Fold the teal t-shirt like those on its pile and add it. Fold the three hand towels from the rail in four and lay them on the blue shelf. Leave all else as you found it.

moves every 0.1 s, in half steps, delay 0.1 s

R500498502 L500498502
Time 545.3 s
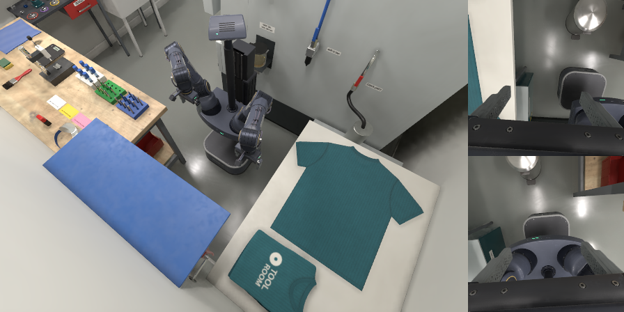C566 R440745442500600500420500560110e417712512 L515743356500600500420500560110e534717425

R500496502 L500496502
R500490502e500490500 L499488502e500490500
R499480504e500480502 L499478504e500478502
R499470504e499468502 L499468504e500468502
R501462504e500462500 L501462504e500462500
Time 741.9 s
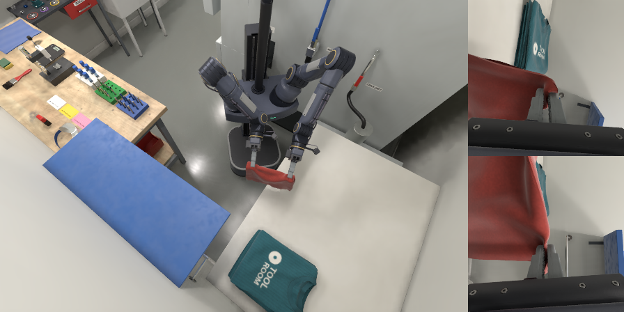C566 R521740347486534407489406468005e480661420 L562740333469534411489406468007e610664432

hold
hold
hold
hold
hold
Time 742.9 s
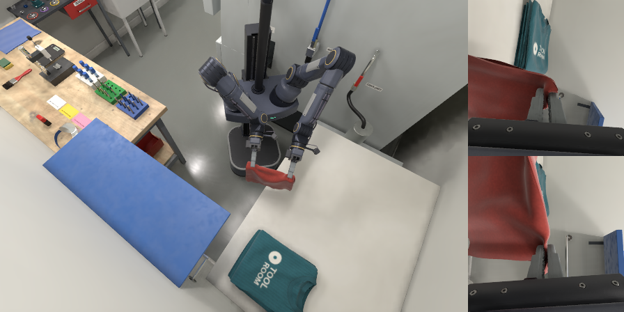C566 R521740347486534407489406468005e480661420 L562740333469534411489406468007e610664432

hold
hold
hold
hold
R500498500 L500498498
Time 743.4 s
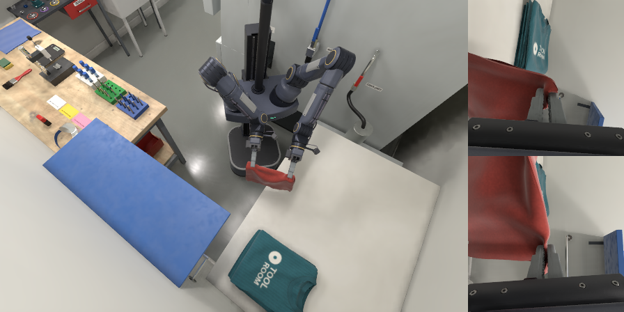C566 R521740347486534407489406468005e480661420 L562740333469534411489406468007e610664432

R499498496500502500500 L498498492500502500500
R500498490502504500500 L498498482502506500500
R500498484502506500500 L496498472502508500500
R500500475502508500500 L496498464502510500500
R499500471504510499500 L492500459502510500500
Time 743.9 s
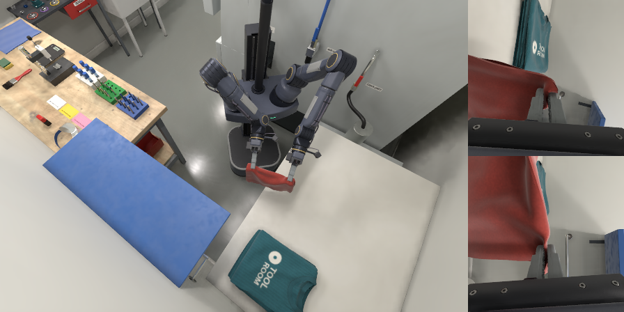C566 R521740344483535408487406467005e481662419 L561740328466535413487406467007e611666430

R501500467504512499500 L493500452504512499500
R501500467503514497500 L490500449503514497500
R500502465503514497500 L493500444503514497500
R502502463503512497500 L491502445503512497500
R500502465504512499500 L492502448504512499500
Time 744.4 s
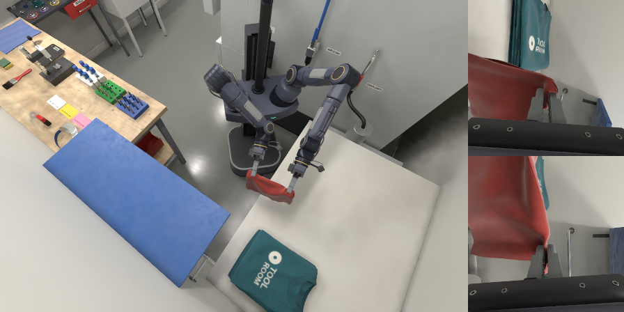C566 R521740335473538411482408466005e485665415 L560740314457539419482408466007e618676421

R501502467503512497500 L491502451504512499500
R499504469503510497500 L493502454503510497500
R499506469503510497500 L490504459501510498500
R498506472503508497500 L491504463501508498500
R498506474503506497500 L494506464503506497500
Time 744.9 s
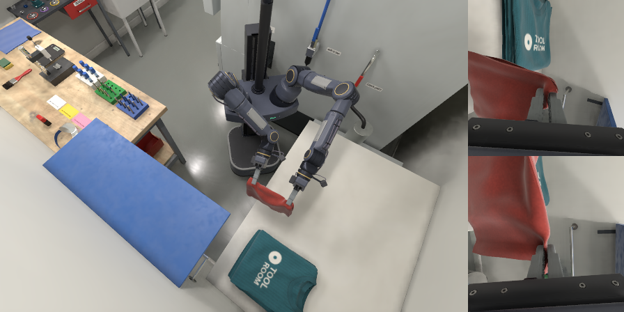C566 R521742326465541416477409465005e489669410 L557742302450542424477409465007e623692412

R496506476503504497500 L493506471503504497500
R495508479503504497500 L492508475503504497500
R495508481503502497500 L493508479
R496510482503500497500 L494510483502502500500
R494516485503500497500e494518483 L492514485502500500500
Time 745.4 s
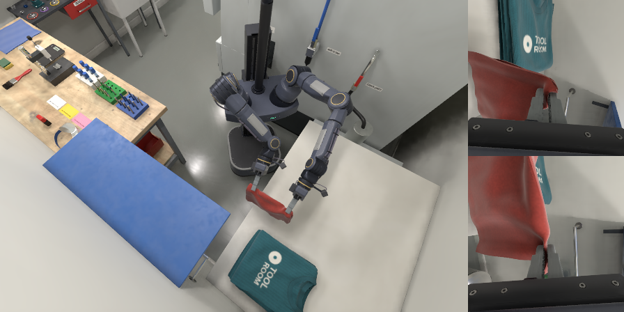C566 R520744319464545418474411463005e490672406 L556744294448545427474411463007e621702406

R494522485 L494520485503500497500
R495526487501500498500 L495528487
R498530492503500497500 L496530493501500498500
R500532500503500497500 L500534500503500497500
R504534507503500497500 L504534509
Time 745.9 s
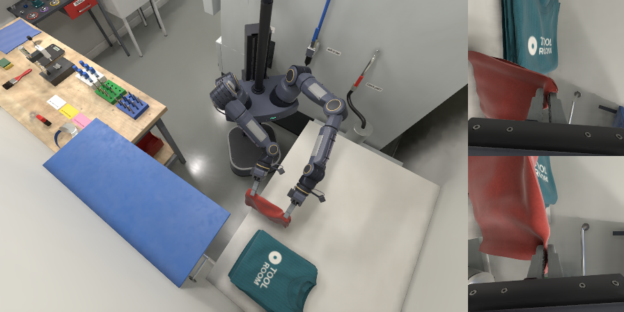C566 R519751316464548420472412460005e490677402 L555751290449548429472412461007e617707403

R510540518503500497500 L510538518503500497500e515516501
R517546527505500497500 L517544527503498497500e524512507
R523548536505500497500 L524548533505500497500e527508508
R528550541505500495500 L526550539505500497500e529504512
R530552542 L531552544505500497500e534504513
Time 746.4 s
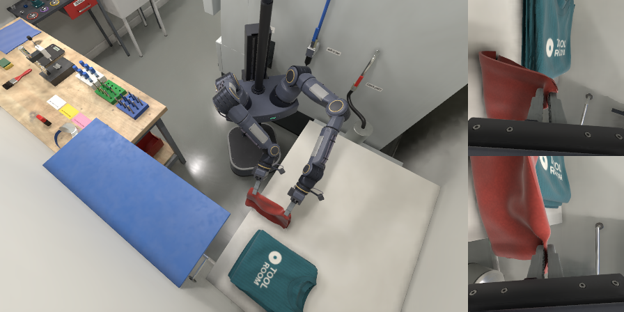C566 R523762321466551421470415457005e492681400 L559762296451552430470415458008e621709404

R531552544505500497500 L529552547503500497500e534502515
R528548543505500497500 L528546543503500497500
R526544541505500497500 L526544541505500497500
R523540538503500497500 L525540537
R523538536503500497500 L523538536503500497500
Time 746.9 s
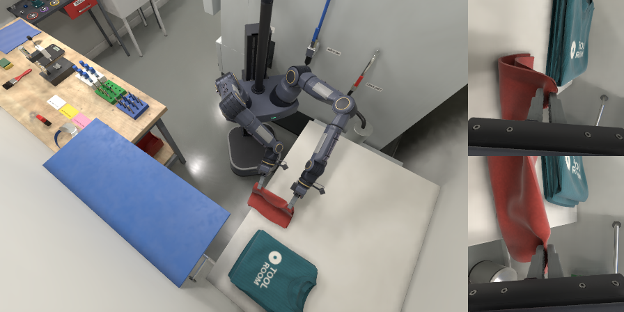C566 R531775331467555423468417454005e499686397 L566775306452556432468417454008e629709408

R523536536503500497500 L522534534503500497500
R522534534505500497500 L520532532503502497500
R522532534e516524490 L522534534503500497500
R522532534503500497500 L522532534503500497500
R522532534503500497500 L522530534503500497500
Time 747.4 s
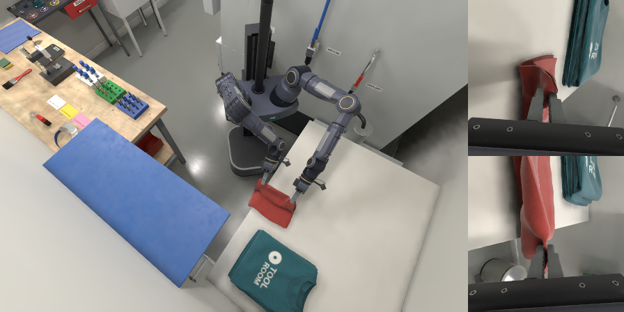C566 R537784340468558425466419452005e504690395 L572784315453559434466419452007e634710411

R520528532503500497500 L520528532503500497500
R520526532503500497500 L520528532503500497500
R519524530503500497500 L519522530503500497500
R519520528503500497500 L519520528503500497500
R517520527503500497500 L517518527503500497500
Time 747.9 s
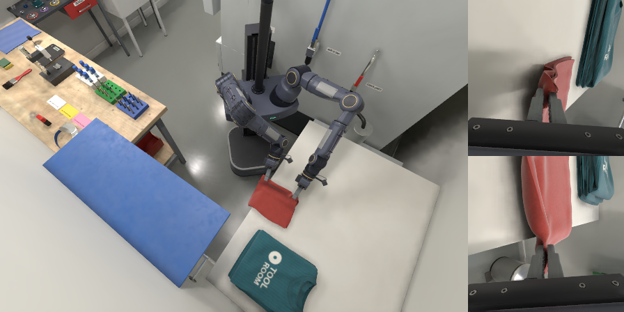C566 R542792348469560426465421450005e510695394 L578791322455562436464421450007e639710414

R514516524503500497500 L514514524
R511512520503500497500 L511512522503500497500
R510508516503500497500 L508510519
R508506515 L505506513
R505504511 L504504509
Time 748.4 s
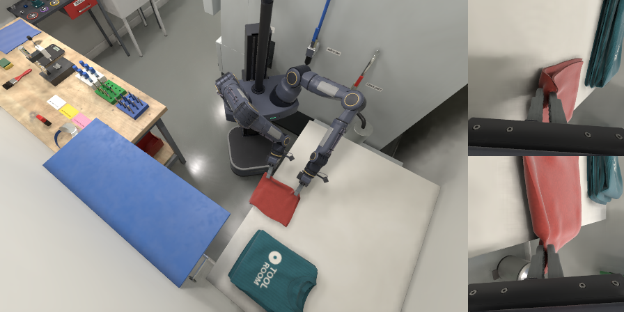C566 R546795353471563428463423448005e513698393 L581795327456564437463423448007e641709416

R502502508 L501502506
L499500504
R499500502
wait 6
R499498502500500500510 L498496500500500500510
R499496502500500500516 L499494502500500500513
